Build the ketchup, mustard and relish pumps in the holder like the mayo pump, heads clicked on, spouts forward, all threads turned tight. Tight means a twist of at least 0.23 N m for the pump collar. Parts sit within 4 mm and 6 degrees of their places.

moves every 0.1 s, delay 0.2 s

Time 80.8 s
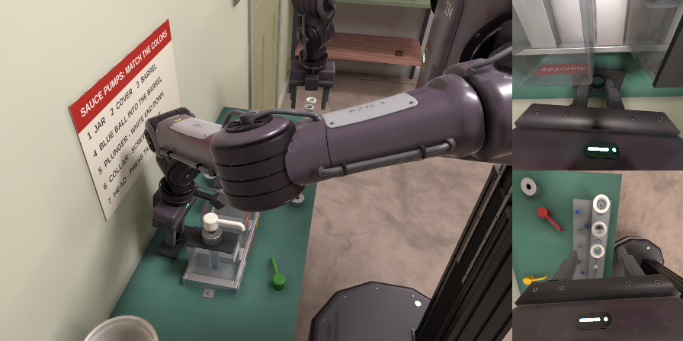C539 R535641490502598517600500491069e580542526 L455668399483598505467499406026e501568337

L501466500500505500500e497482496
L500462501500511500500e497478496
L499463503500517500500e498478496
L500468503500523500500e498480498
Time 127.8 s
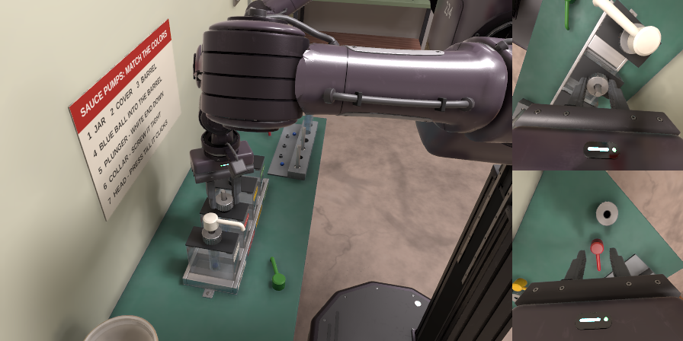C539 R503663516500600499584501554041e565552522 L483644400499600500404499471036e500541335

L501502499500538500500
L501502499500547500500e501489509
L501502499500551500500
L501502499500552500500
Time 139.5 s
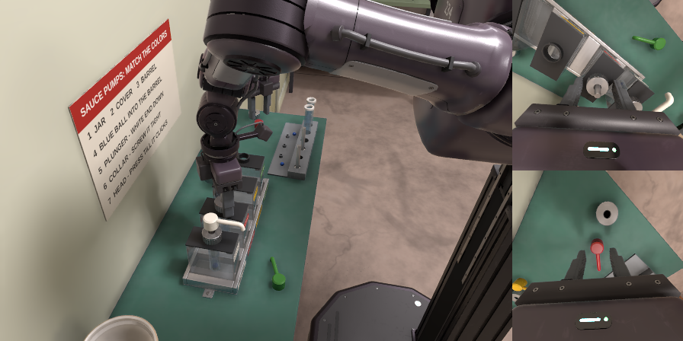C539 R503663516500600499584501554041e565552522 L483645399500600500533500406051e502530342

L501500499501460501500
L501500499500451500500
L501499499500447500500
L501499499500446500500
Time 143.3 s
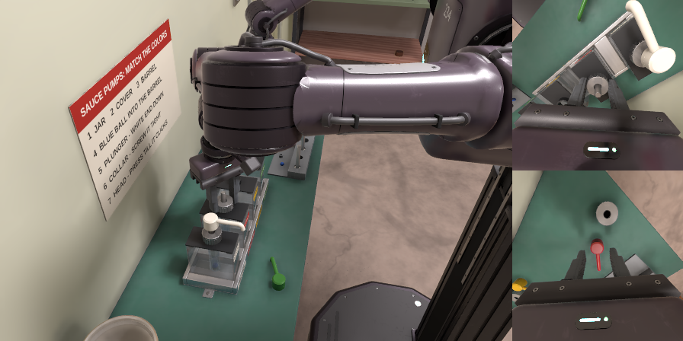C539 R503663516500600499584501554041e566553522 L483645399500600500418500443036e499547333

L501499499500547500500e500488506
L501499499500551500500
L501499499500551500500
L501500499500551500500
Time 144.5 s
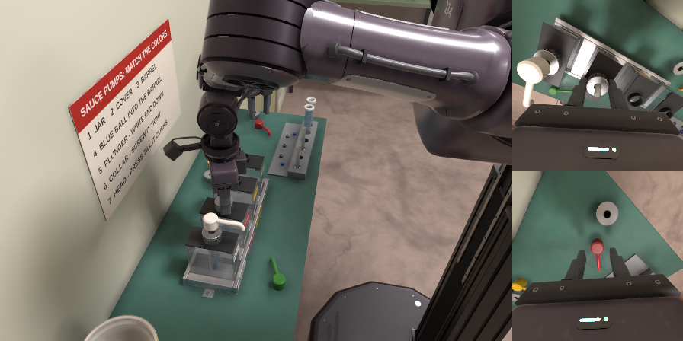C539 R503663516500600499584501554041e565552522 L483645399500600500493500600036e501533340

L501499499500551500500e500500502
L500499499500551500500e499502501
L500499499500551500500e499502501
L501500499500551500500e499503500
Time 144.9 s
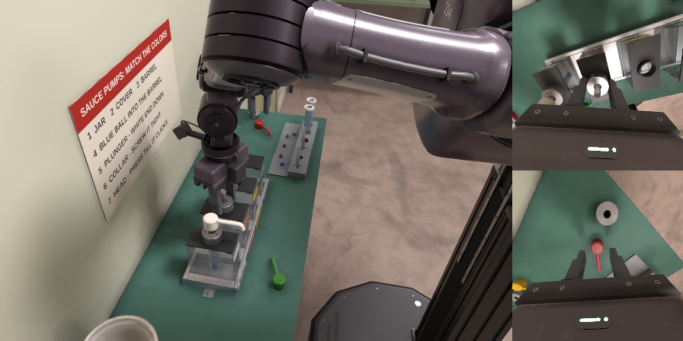C539 R503663516500600499584501554041e566553522 L484645399500600500572500569036e501533340

L501500499500551500500
L501499498500551500500e500501502
L501499499500550500500e500501501
L501499499500543500500e499504500
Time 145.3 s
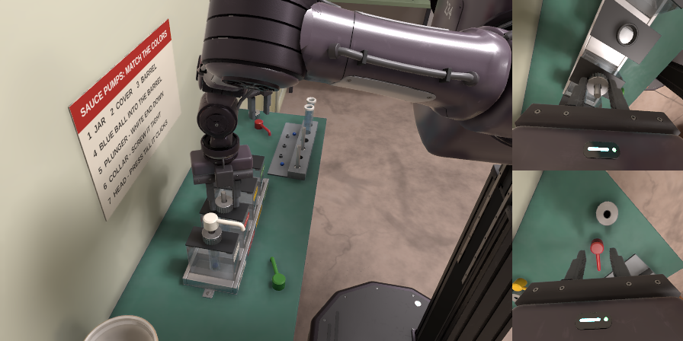C539 R502663516500600499584501554041e566553522 L483645399500600500600500499036e501533340

L500499499500533500500
L500499499500518500500
L501499499500506500500
hold
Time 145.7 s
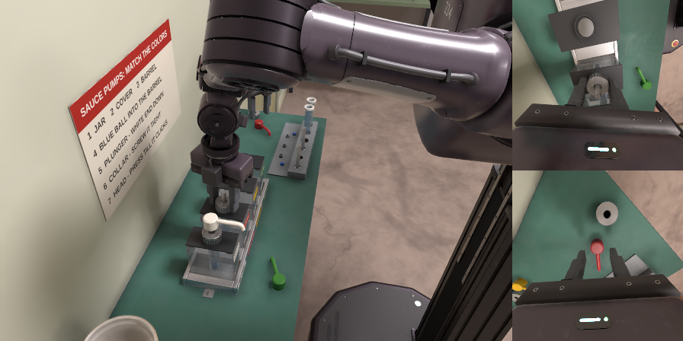C539 R502663516500600499584501554041e566553522 L483645399500600500583500445036e501533340

hold
hold
L501499499500509500500
L501499499500520500500
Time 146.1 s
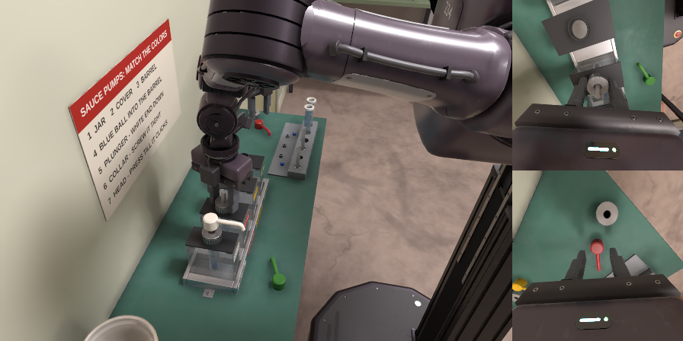C539 R503663516500600499584501554041e566553522 L483645399500600500582500443036e501533340

L501499499500528500500
L501499499500532500500
L501499499500529500500
L500499499500523500500
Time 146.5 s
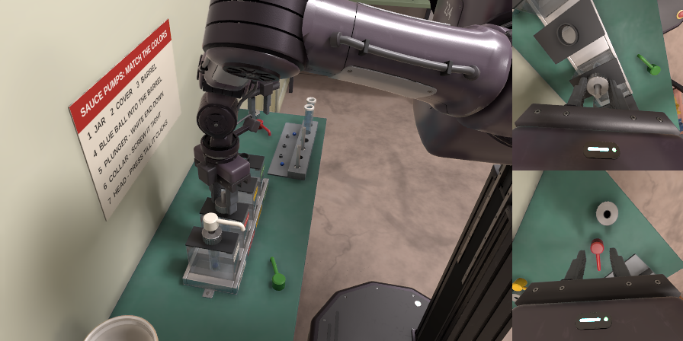C539 R503663516500600499584501554041e566553522 L483645399500600500559500420036e502530342

L500499499501513500500
hold
hold
L501499499500500501515
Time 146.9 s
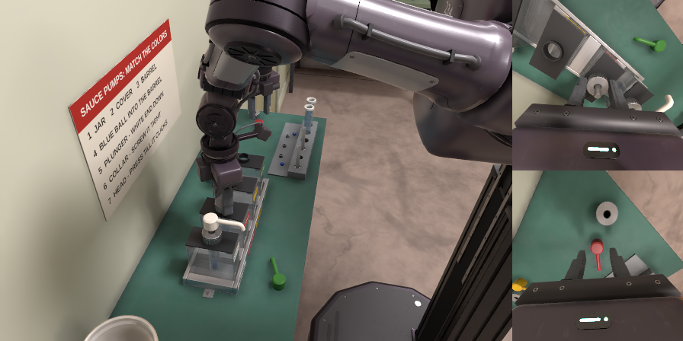C539 R503663516500600499584501554041e566553522 L483645399500600500535500406036e502528343

hold
L501499499500500500500
hold
L501500499500498500500
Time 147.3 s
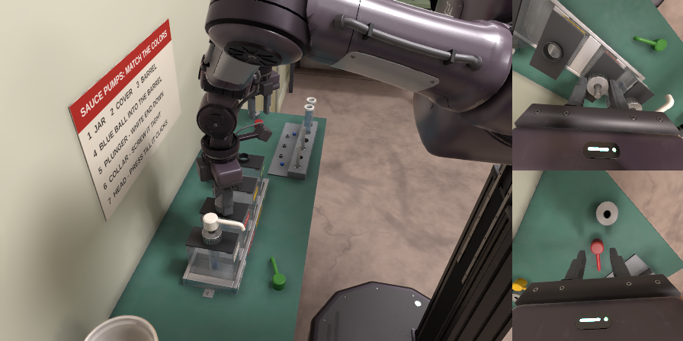C539 R503663516500600499584501554041e566553522 L483645399500600500535500406048e502528343

L501500499500488500500
L501499499500475500500
L501499498500463500500
L501500499501455500500
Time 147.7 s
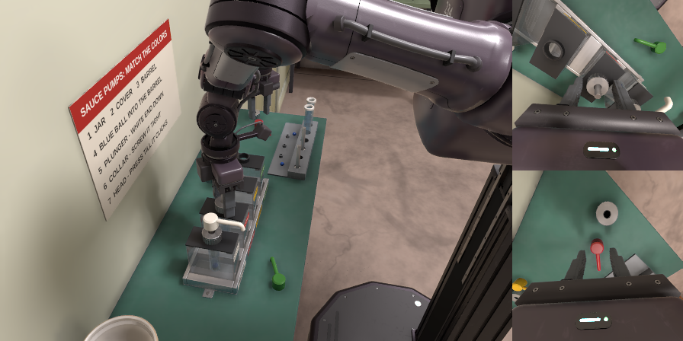C539 R503663516500600499584501554041e566553522 L483645399500600500546500411051e502530342

L501500499501452500500
L501499499500453500500
L501499499500459500500
L501500499500469501500
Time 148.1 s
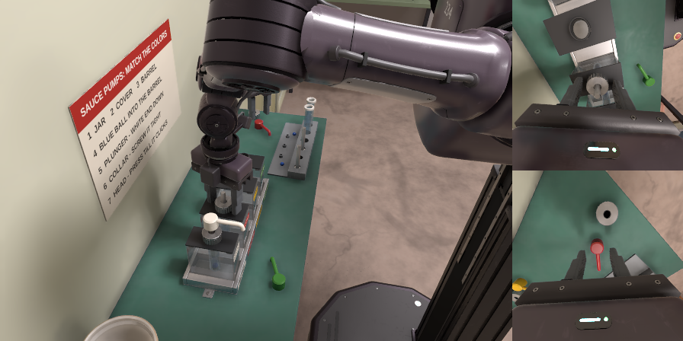C539 R503663516500600499584501554041e566553522 L483645399500600500592500460051e500536338

L501500499500483500500
L501499499500494500500
hold
hold
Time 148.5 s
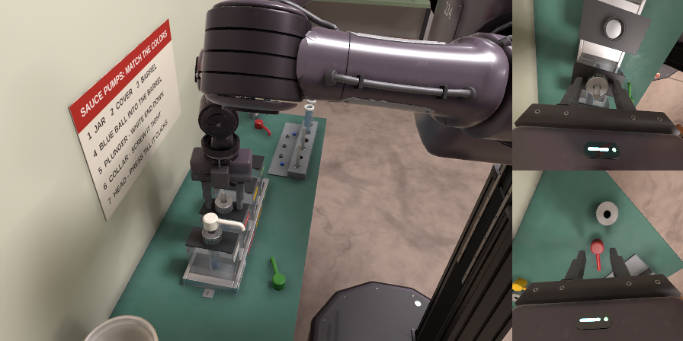C539 R503663516500600499584501554041e566553522 L483645399500600500600500498051e500538337

L501500499500501500480
hold
hold
hold
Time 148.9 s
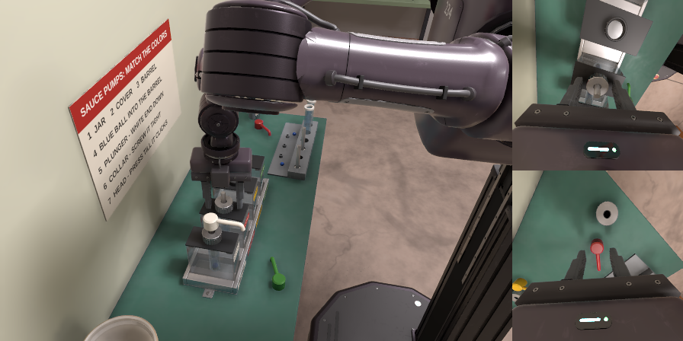C539 R503663516500600499584501554041e566553522 L483645399500600500600500498051e500538337

hold
hold
L501499499500501500500
L501499499500509500494
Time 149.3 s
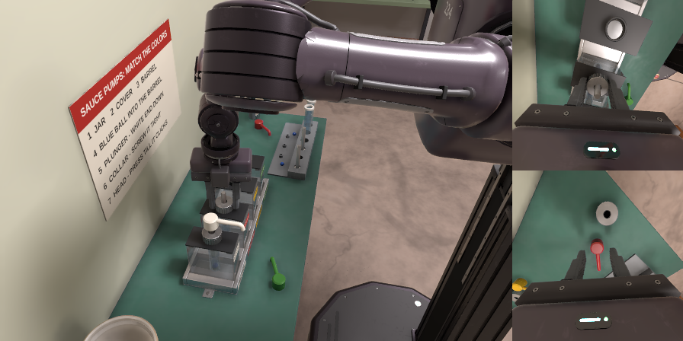C539 R503663516500600499584501554041e566553522 L483645399500600500600500497036e500538337

L501499499500519500500
L501499499500528500500
L501499499500533500500
L501499499500532500500e502489508
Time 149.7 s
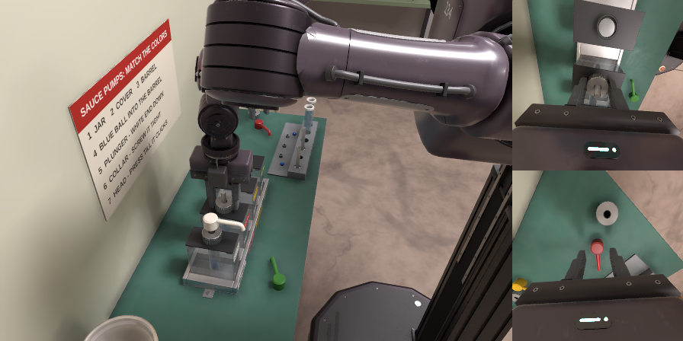C539 R503663516500600499584501554041e566553522 L483645399500600500598500479036e500538337

L501499499500526500500
L501499499500516500500
hold
hold
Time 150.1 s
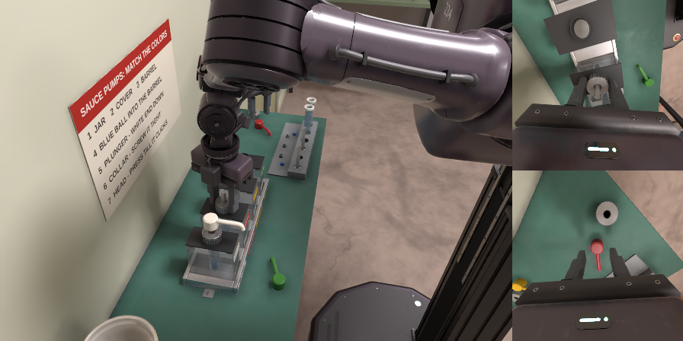C539 R503663516500600499584501554041e566553522 L483645399500600500583500444036e501534340

L501499498500502500515
hold
hold
hold
hold
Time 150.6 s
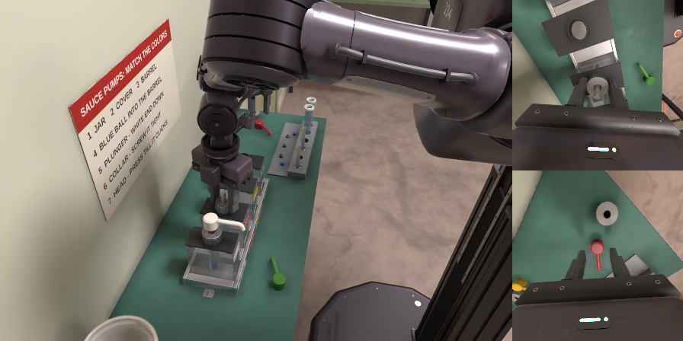C539 R503663516500600499584501554041e566553522 L483645399500600500581500442040e501533340

L500500499
R501500499 L500499500
R500504499 L501494499
R500510499 L501486498
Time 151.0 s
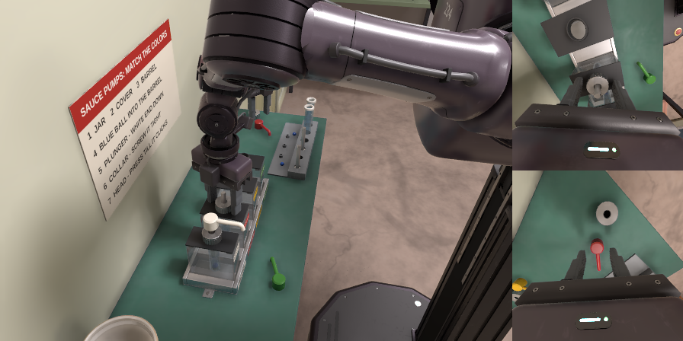C539 R503663516500600499584501554041e566553522 L483645399500600500581500441051e501533340

R500515499500501500500 L500476497500499500500
R500517499 L499469496500497500500
R501514499 L494465492501493500500
R501509499 L489465484500488500500
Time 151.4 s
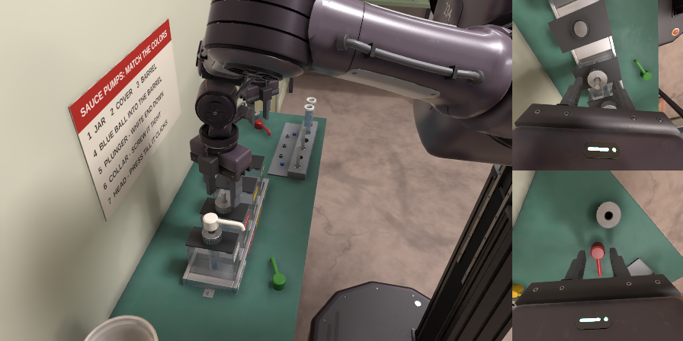C539 R502668516500600499585501553041e564555521 L483638399500600500581500442051e502530338

R501503499501500500500 L484472475500481500500
L480480467500475500500
L477486460500470500500
R500499499 L475490455500466500500
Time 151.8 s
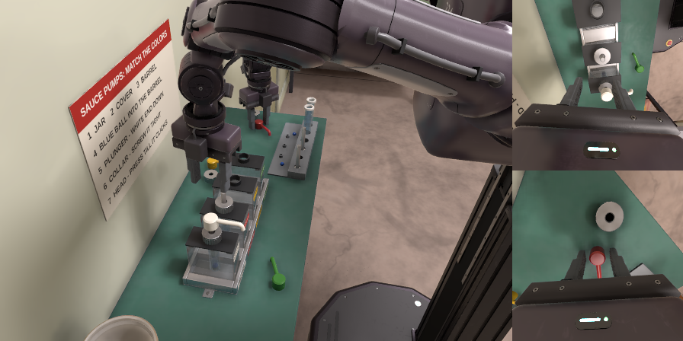C539 R502672516500600500585500553041e562557520 L476624389500600500594500467051e506524327

L478492453500464500500
L482492452500464500500
L486492452500465500500e511501475
L488492451500465500500
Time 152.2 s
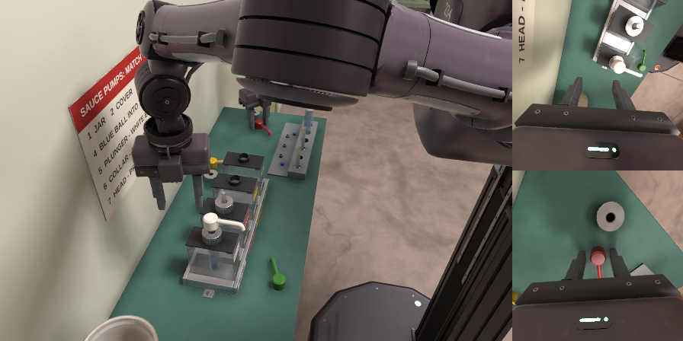C539 R502672516500600500585500553041e562557520 L466620372500600500599500513051e509525317

L492492450499464501500
L496493450499465500500
L498493452500467500500
L501494455500469500500
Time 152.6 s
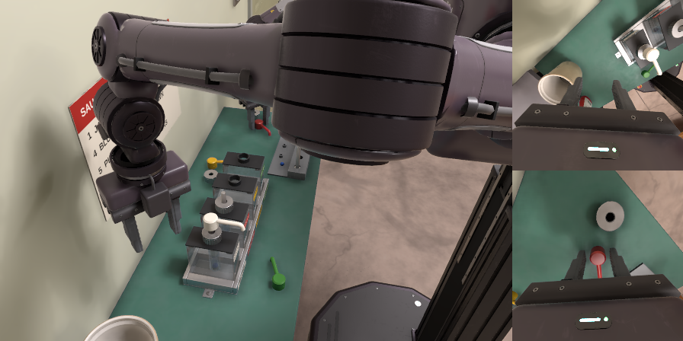C539 R502672515500600500585500553041e562557520 L461617347500600500573500568051e517527301

L504494460500473500500
L505494466500477500500
L505495473499481500500
L505497479499485500500
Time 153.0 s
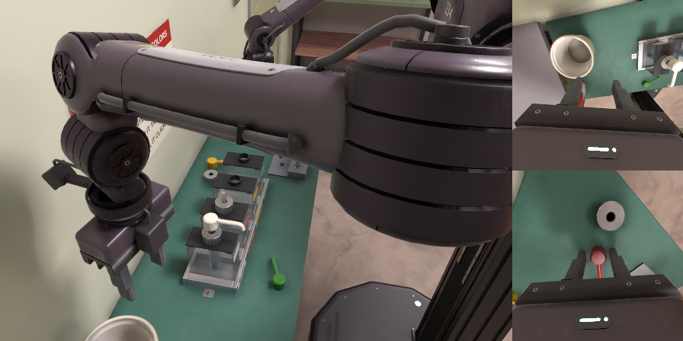C539 R502672515500600500585500553041e562557520 L462614331500600501542499591051e522530293

L503498485500490500500
L503498490500494500500
L502498495
hold
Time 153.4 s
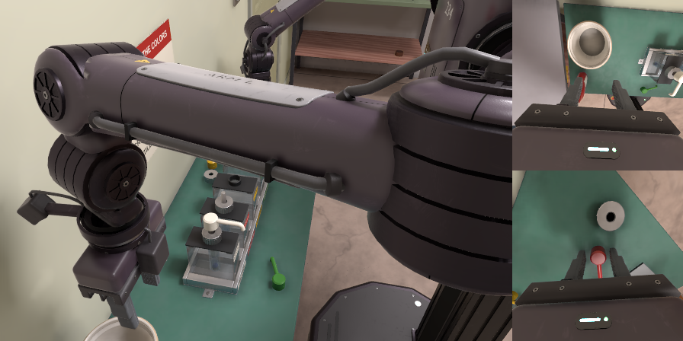C539 R502672515500600500585500553041e562557520 L463613322500600500522500597051e527532288

hold
hold
L502500500500499500500
hold
L501499500
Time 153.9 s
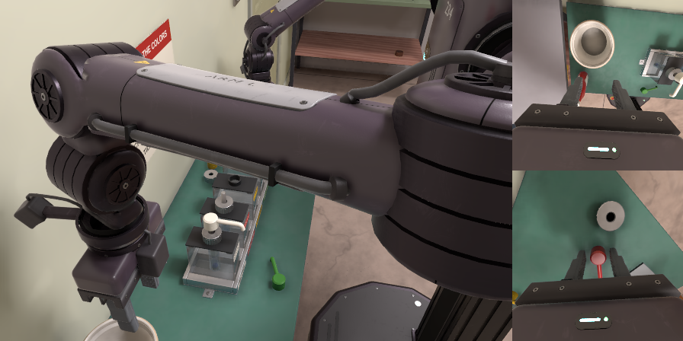C539 R502672515500600500585500553041e562557520 L463613322500600500522500598051e528532288

R501499501
hold
hold
hold
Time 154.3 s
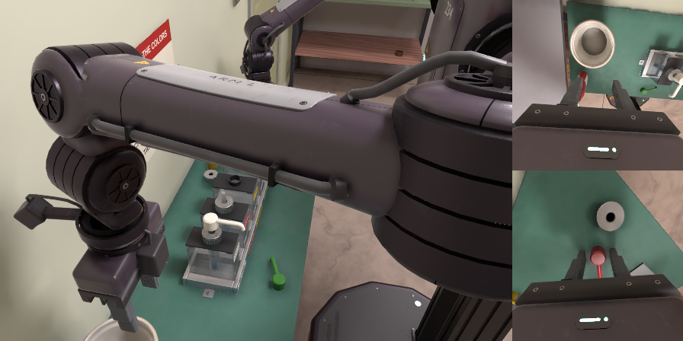C539 R502672516500600500584500553041e562557520 L463613322500600500521500598051e527532288

R501499500500500500460
hold
hold
hold
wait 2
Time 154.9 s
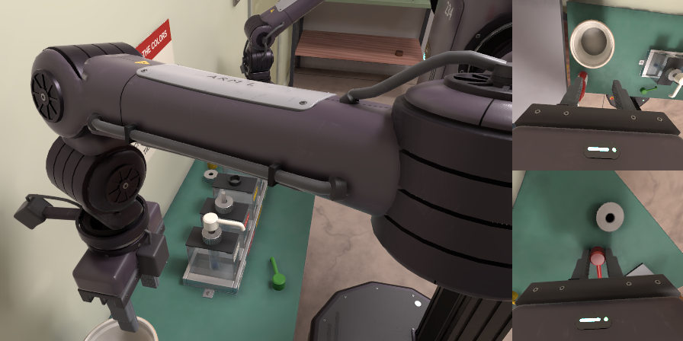C539 R502672516500600500585500553025e562557520 L463613322500600500521500598051e527532288

R501497499
R501491499
R501482498
R501474496500499500500
R500470490500498500500
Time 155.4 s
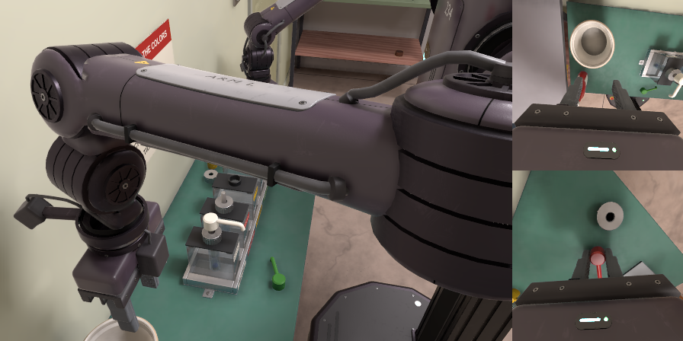C539 R502668515500600500584500554025e563555520 L463613322500600500521500598051e527532288

R498469481500496500500
R496472471500494500500e494486497
R495477461500493500500 Le498496503
R494481454500492500500
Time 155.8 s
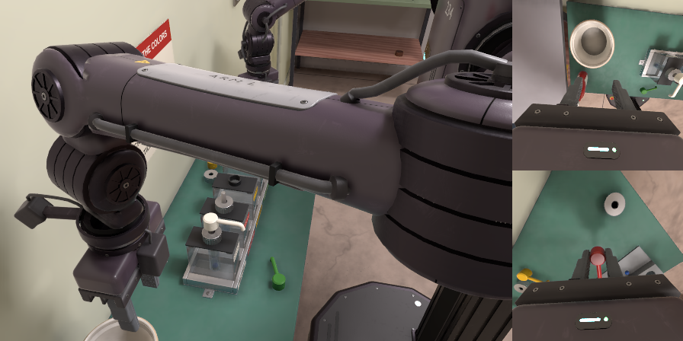C539 R501657509499600500582500557025e565551522 L463613322500600500521500598051e527532288

R493483450500491500500
R494485450500490499500
R494485450500490500500
R493485450499491500500
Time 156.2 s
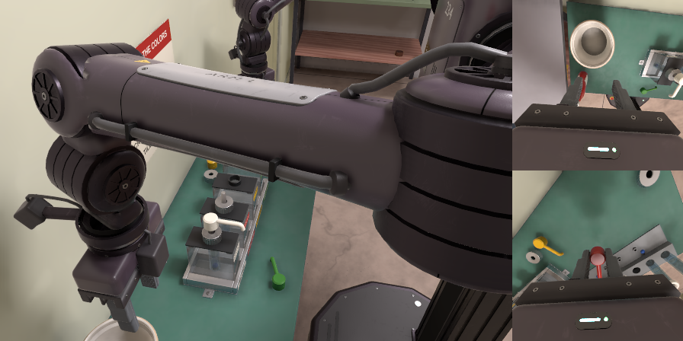C539 R497648486500600500572500569025e557546517 L463613322500600500521500598051e527532288

R493485451499491500500
R494484451500490500500e473492475
R494484450500490500500e473490472
R493485450500491500500
